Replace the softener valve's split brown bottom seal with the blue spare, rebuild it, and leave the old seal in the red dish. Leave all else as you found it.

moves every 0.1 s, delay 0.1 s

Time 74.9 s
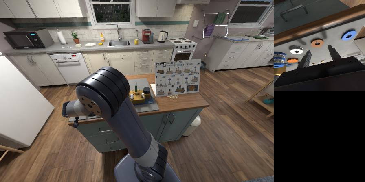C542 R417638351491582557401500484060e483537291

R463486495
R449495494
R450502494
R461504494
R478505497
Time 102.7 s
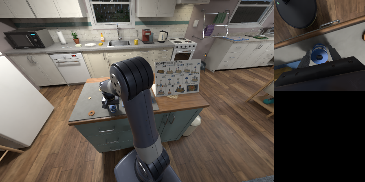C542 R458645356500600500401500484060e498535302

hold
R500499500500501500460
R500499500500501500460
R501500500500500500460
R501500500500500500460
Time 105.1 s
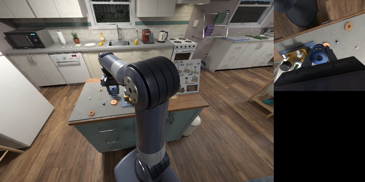C542 R466604362499600500401499485045e509530291

R549494538
R548499538
R547501536
R538502528
R528502521
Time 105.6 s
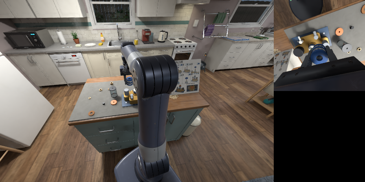C542 R492600382499600500401499485045e512532300

R517501513
R509500506
R504500502
R502500501
hold
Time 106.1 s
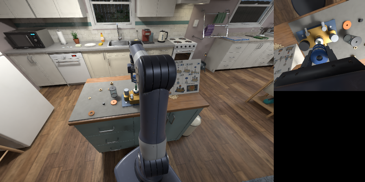C542 R500601388500600500401500485045e513534305

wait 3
R500499499
R499499498
hold
R500500499
R501500500
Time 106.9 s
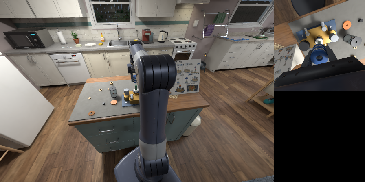C542 R500601388500600500401500485045e513534305

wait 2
R500500499
R500501499
R501503499
R501505500
R500505500
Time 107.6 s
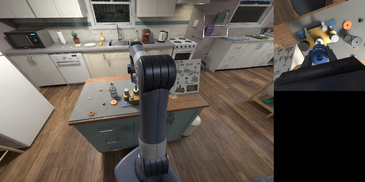C542 R500602388500600500401500485045e513534305

R500505500
R500505499
R501505499
R501504499
R500504500
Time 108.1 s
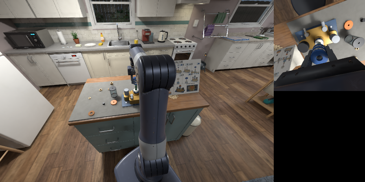C542 R500605388500600500401500485045e513534305

R500505500
R500505499
R501505499
R501504500
R500505500
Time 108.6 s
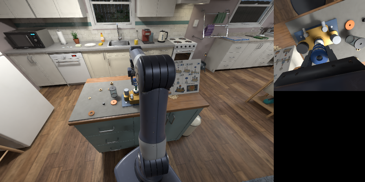C542 R500608388500600500401500485045e513534306

R500505499
R500505499
R501504500
R500499499
R500499499
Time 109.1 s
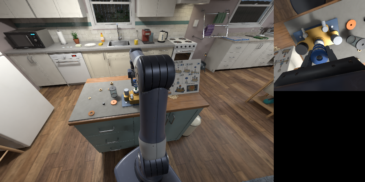C542 R500610388500600500401500485045e513534306

hold
hold
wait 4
R501498500
hold
hold
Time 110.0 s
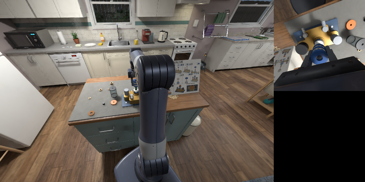C542 R500610388500600500401500485045e513534306

R501501500
R501503500
R501503500
hold
hold
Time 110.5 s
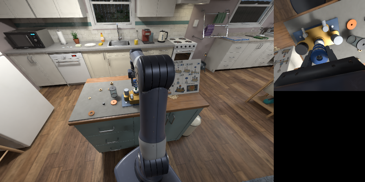C542 R501611388500600500401500485045e513534306

R500501499
R500510499
R500519499
R500522500
R500520500
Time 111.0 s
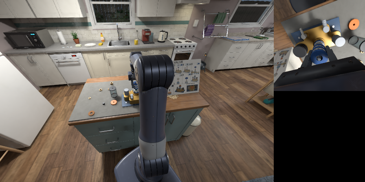C542 R501617388500600500401500485045e513535307

R500514499
R500507499
hold
R501501499
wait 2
R500499500
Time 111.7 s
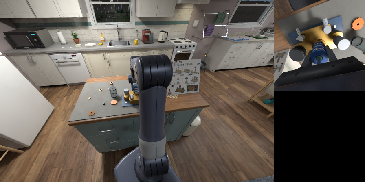C542 R500622388500600500401500485045e513535309

hold
hold
hold
R501500499500500500515
hold
hold
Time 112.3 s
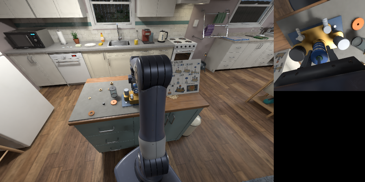C542 R500622388500600500401500485052e513535309

hold
R500499500
R500489499
R500474499
R501458498
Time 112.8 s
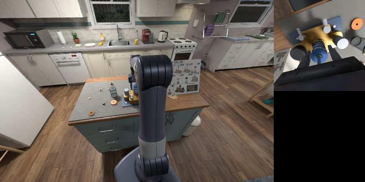C542 R500619388500600500401500485060e513535309

R501450498500500500513
R494456500
R485471502
R470492504
R456509507
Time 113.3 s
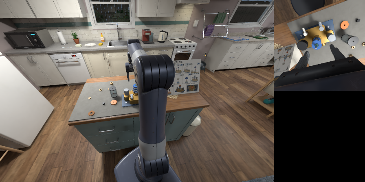C542 R496599389500600501401500485073e512534305

R445517508
R440520509
R440521509
R441522509
R451521507
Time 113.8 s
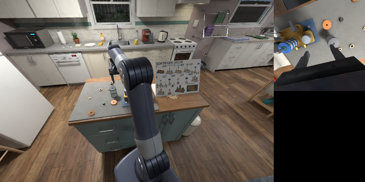C542 R465609394501600500401501485073e501540316

R464520505
R481515503
R492512501
R499506500
hold
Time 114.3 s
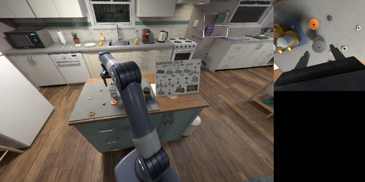C542 R451618396500600500401500485073e492547322

hold
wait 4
R502499500
hold
R501499499
hold
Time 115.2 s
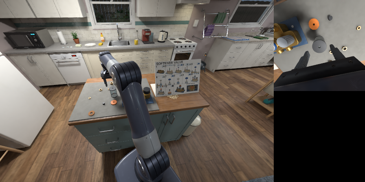C542 R451618396500600500401500485073e492547322

R501503499
R501516500
R501527500
R501526500
R501518500
R501510499
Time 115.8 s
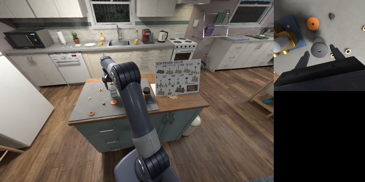C542 R452627396500600500401500485073e491548324

R501504499
R501501499
hold
hold
R500499500500500500460
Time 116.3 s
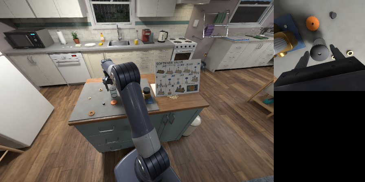C542 R452630396500600500401500485073e491548324

R500499500500500500460
R501499499500500500460
R501499499500500500460
R501499499500500500490
R501499499500500500490
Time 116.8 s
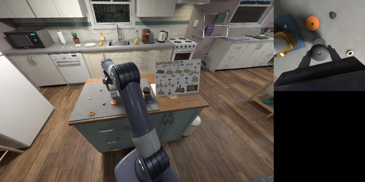C542 R452630396500600500401500485057e491548324

R501499499500500500490
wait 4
R501492499
R501483499
R501466499
R502451499
R505440498
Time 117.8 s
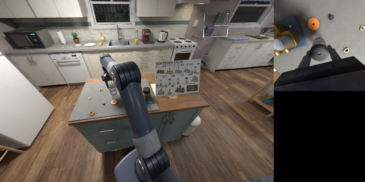C542 R452620396500600500401500485057e491547323

R510436498
R522439496
R537448493
R552463491
R561478490
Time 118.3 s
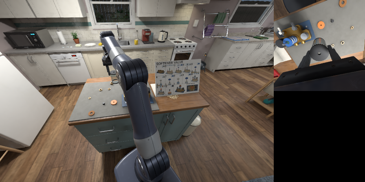C542 R464589394500600500401500485057e497543319

R564490489
R563497489
R553501491
R541501494
R526500496
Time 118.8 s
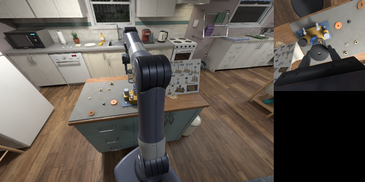C542 R495585389500600500401500485057e511535307

R514500497
R506500499
hold
hold
hold
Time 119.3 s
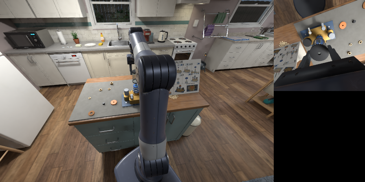C542 R501585388500600500401500485057e514534305

hold
hold
R500500499
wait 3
R500511500
R500524500
R500529500
R500530500
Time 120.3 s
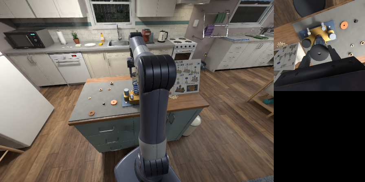C542 R500593388500600500401500485057e513534305

R500528500
R500525500
R501517500
R501509499
R501503499
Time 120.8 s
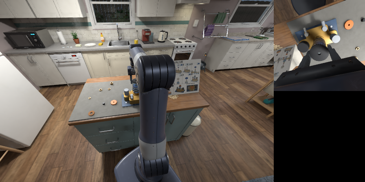C542 R500606388500600500401500485057e513534306

hold
hold
R500500500
R500501500
R500502499
R500504499
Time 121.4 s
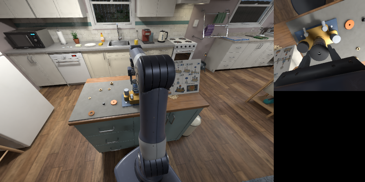C542 R500607388500600500401500485057e513534306

R500504499
R501505499
R501505500
R500505500
R500505499
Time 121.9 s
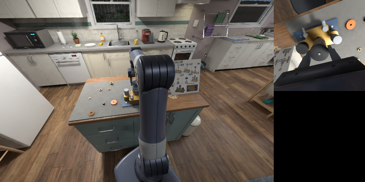C542 R500609388500600500401500485057e513534306

R500505499
R501504500
R501505500
R500499499
hold
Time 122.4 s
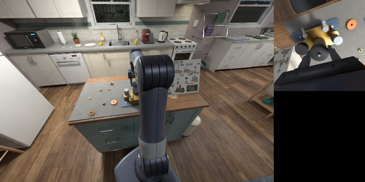C542 R500611388500600500401500485057e513534307

hold
R501500500
hold
hold
R501500500
R501500501
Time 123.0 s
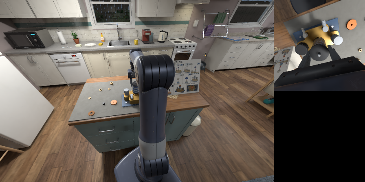C542 R500611388500600500401500485057e513534307

R501500500
R501500499
R501500498
R500499498
R499499498
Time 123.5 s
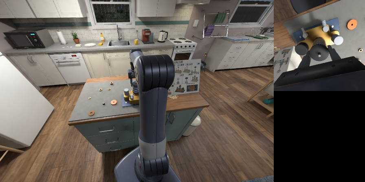C542 R501612388500600500401500485057e513534307

hold
R499499500
R499499501
hold
R500500501
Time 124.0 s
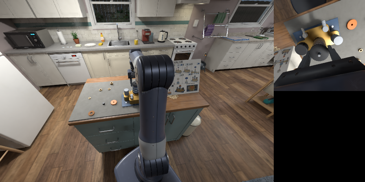C542 R500611388501600500401501485057e513534307

R501500501
R502499500
R502499499
R502500498
R501501498
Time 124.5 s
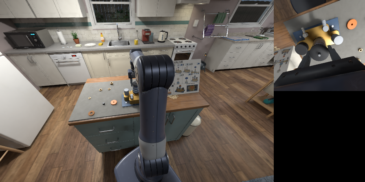C542 R501611389500600500401500485057e513534307

R499501499
R499502499
R500502499
hold
R500500499
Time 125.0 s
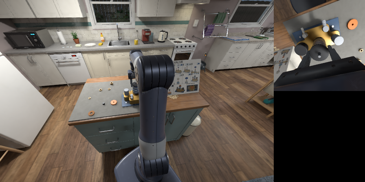C542 R501613388500600500401500485057e513534307

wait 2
R500500499500522501500
R500501499500545501500
R500501499500553501500
R500501499500554501500
R500501499500554501500
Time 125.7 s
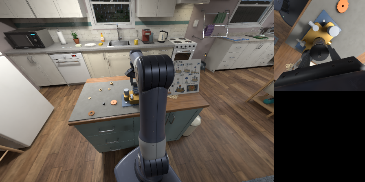C542 R501613388500600500411500546057e513534307

R499501499500555501500
R499501499500554501500
R499501499500554501500
R499501500500554501500
R499501500500554500500
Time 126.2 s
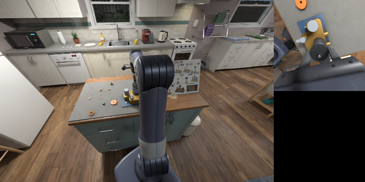C542 R501613388500600500494500600057e513534307

R499501500500553500500
R499501500500553500500
R499501500500554500500
R499501500500550500500
R499501500501532500500
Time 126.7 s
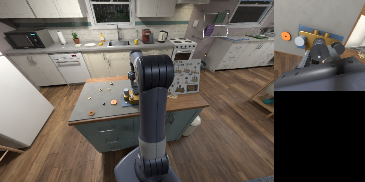C542 R501613388500600500581500558057e513534307

hold
R500501500500502500500
hold
hold
R500500500500500500500
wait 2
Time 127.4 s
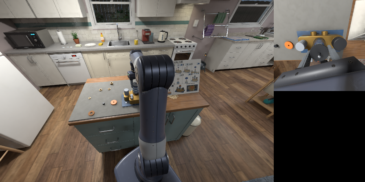C542 R501613388500600500591500541057e513534307

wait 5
R500499500500500500510
R500500500
hold
hold
R501499499
R501500499500485500500
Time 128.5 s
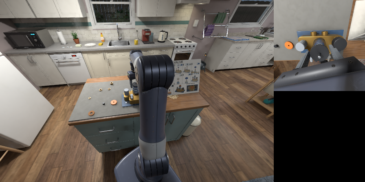C542 R501613388500600500591500541067e513534307

R500500500500462500500
R500501500500448500500
R500500499501444500500
R500499499501444500500
R500499499500444500500
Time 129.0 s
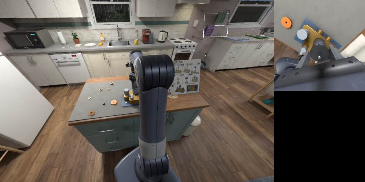C542 R500613388500600500535500594067e513534307

R501500500500444500500
R501500500500444500500
R500499499500444500500
R500499499500445500500
R501499500500445500500
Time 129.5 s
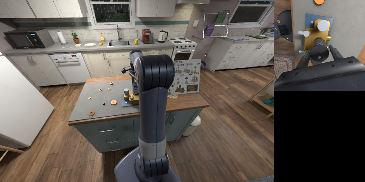C542 R500613388500600500435500576067e513534307

R501500500500445500500
R500500499500444500500
R500500499500444500500
R500499500501444500500
R501499500501445500500
